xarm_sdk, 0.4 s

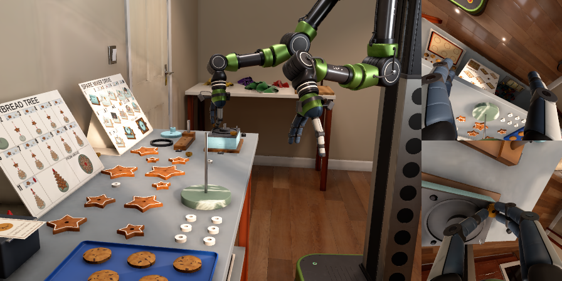R 618 -64 941, 8 -30 -95, 27 -91 31, 10, tips 0 -14 146, 12 13 148, -12 14 147. L 337 447 983, 0 0 -100, -39 92 0, 126, tips 0 75 145, 12 -74 147, -12 -74 147. Base. Camera 575 1664 1302, 4 -97 -25, -100 -4 1
right.set_servo_cartesian([617.9, -64.3, 940.7, 161.8, 0.5, 16.5])
right.set_gripper_position(69)
right.move_thumb(0.0, -13.9, 145.7)
right.move_index(11.5, 13.0, 147.5)
right.move_middle(-11.5, 13.7, 147.2)
left.set_servo_cartesian([336.6, 447.0, 982.7, -179.9, -0.1, -157.3])
left.set_gripper_position(850)
left.move_thumb(0.0, 75.2, 145.4)
left.move_index(11.5, -74.1, 146.5)
left.move_middle(-11.5, -74.0, 146.5)
base.move(0.0, 0.0, 0.0)

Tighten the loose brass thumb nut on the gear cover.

right.set_servo_cartesian([624.7, -66.5, 940.6, 162.4, -0.1, -47.8])
right.set_gripper_position(0)
right.move_thumb(0.0, -2.0, 141.2)
right.move_index(11.5, 1.7, 142.9)
right.move_middle(-11.5, 4.5, 143.7)
left.set_servo_cartesian([336.1, 446.6, 982.9, -180.0, -0.1, -157.3])
left.move_middle(-11.5, -74.1, 146.5)
base.move(-0.1, -0.2, 0.0)
